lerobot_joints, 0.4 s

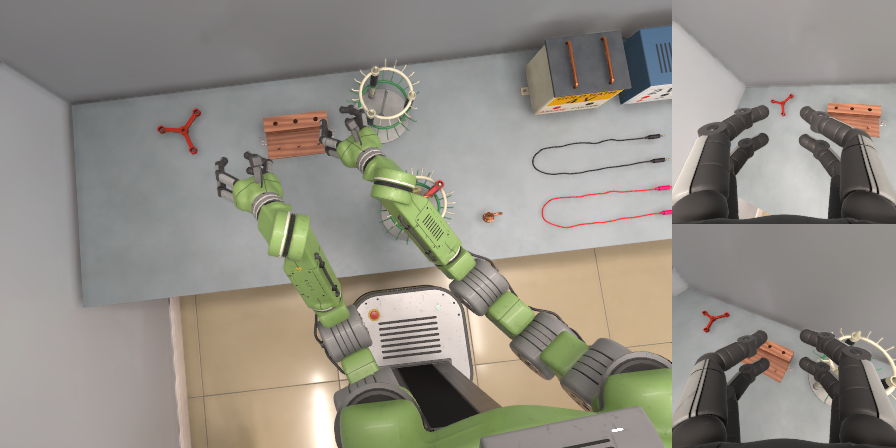R joints -38 19 40 63 12 -80 123, 658 199 295, 74 36 -56, 45 -89 2, 36, tips 18 -26 147, 18 26 147, -18 26 146, -18 -26 147. L joints 20 -18 84 77 26 -111 105, 560 416 388, 67 42 -61, 22 -90 -38, 34, tips 18 25 147, 18 -25 147, -18 -26 146, -18 27 146. Torso joints 730. Base. Camera 315 221 1345, 11 1 -99, -12 -99 -2
{"right_j1.pos": -38.0, "right_j2.pos": 19.3, "right_j3.pos": 40.4, "right_j4.pos": 62.9, "right_j5.pos": 12.0, "right_j6.pos": -80.1, "right_j7.pos": 122.6, "right_grip.pos": 28, "right_thumb_x.pos": 18.4, "right_thumb_y.pos": -25.8, "right_thumb_z.pos": 146.8, "right_index_x.pos": 18.4, "right_index_y.pos": 25.9, "right_index_z.pos": 146.8, "right_middle_x.pos": -18.4, "right_middle_y.pos": 26.2, "right_middle_z.pos": 146.4, "right_ring_x.pos": -18.4, "right_ring_y.pos": -26.1, "right_ring_z.pos": 146.6, "left_j1.pos": 19.7, "left_j2.pos": -17.7, "left_j3.pos": 83.5, "left_j4.pos": 77.1, "left_j5.pos": 26.1, "left_j6.pos": -111.1, "left_j7.pos": 104.8, "left_grip.pos": 27, "left_thumb_x.pos": 18.4, "left_thumb_y.pos": 25.1, "left_thumb_z.pos": 147.0, "left_index_x.pos": 18.4, "left_index_y.pos": -24.8, "left_index_z.pos": 146.8, "left_middle_x.pos": -18.4, "left_middle_y.pos": -26.3, "left_middle_z.pos": 146.4, "left_ring_x.pos": -18.4, "left_ring_y.pos": 26.7, "left_ring_z.pos": 146.0, "t1.pos": 730.3, "forward.pos": 0.0, "left.pos": 0.0, "turn_left.pos": 0.0}

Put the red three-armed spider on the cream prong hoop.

{"right_j1.pos": -38.1, "right_j2.pos": 19.3, "right_j3.pos": 40.4, "right_j4.pos": 62.9, "right_j5.pos": 11.9, "right_j6.pos": -80.1, "right_j7.pos": 122.7, "right_grip.pos": 29, "right_thumb_x.pos": 18.4, "right_thumb_y.pos": -25.9, "right_thumb_z.pos": 146.8, "right_index_x.pos": 18.4, "right_index_y.pos": 26.5, "right_index_z.pos": 146.7, "right_middle_x.pos": -18.4, "right_middle_y.pos": 26.2, "right_middle_z.pos": 146.3, "right_ring_x.pos": -18.4, "right_ring_y.pos": -26.2, "right_ring_z.pos": 146.5, "left_j1.pos": 19.8, "left_j2.pos": -17.8, "left_j3.pos": 83.6, "left_j4.pos": 77.2, "left_j5.pos": 26.2, "left_j6.pos": -111.1, "left_j7.pos": 104.7, "left_grip.pos": 27, "left_thumb_x.pos": 18.4, "left_thumb_y.pos": 25.2, "left_thumb_z.pos": 147.0, "left_index_x.pos": 18.4, "left_index_y.pos": -24.8, "left_index_z.pos": 146.7, "left_middle_x.pos": -18.4, "left_middle_y.pos": -26.3, "left_middle_z.pos": 146.3, "left_ring_x.pos": -18.4, "left_ring_y.pos": 26.6, "left_ring_z.pos": 146.1, "t1.pos": 730.3, "forward.pos": 30.0, "left.pos": 95.2, "turn_left.pos": 0.0}
